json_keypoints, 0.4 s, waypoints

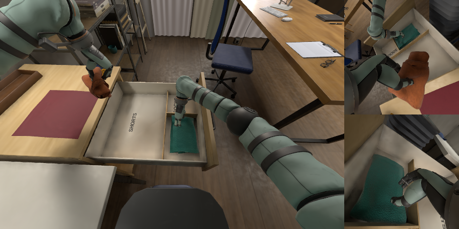R 528 -51 671, 3 -16 -99, -89 44 -10, 38, tips 13 14 104, 18 64 105, 3 64 105. L 551 264 943, -8 46 -88, -15 87 47, 7, tips 19 -19 105, 18 -40 105, 3 -37 105. Base. Head 0 42. Camera 215 1 1232, 54 0 -84, 0 -100 0
{"right": {"points": [524.6, -32.4, 789.1, 554.0, -63.9, 673.5, 502.6, -38.5, 667.8], "thumb": [12.7, 14.0, 104.2], "index": [17.5, 64.3, 105.3], "middle": [3.4, 64.2, 105.0]}, "left": {"points": [561.0, 208.4, 1048.7, 549.0, 275.5, 949.0, 553.2, 251.7, 936.2], "thumb": [19.1, -18.7, 104.7], "index": [17.8, -40.1, 104.8], "middle": [3.2, -37.0, 105.0]}, "base": [0.0, 0.0, 0.000], "head": [-0.001, 0.732]}

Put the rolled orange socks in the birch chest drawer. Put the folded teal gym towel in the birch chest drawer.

{"right": {"points": [519.7, -32.5, 814.1, 549.0, -64.0, 698.4, 497.6, -38.5, 692.8], "thumb": [12.6, 14.1, 104.2], "index": [17.6, 64.0, 105.2], "middle": [3.4, 64.1, 105.0]}, "left": {"points": [561.2, 208.3, 1048.8, 549.4, 272.2, 947.5, 552.5, 254.8, 938.1], "thumb": [16.6, -52.3, 91.5], "index": [14.4, -19.0, 92.7], "middle": [4.9, -27.5, 98.4]}, "base": [0.1, 0.1, 0.000]}
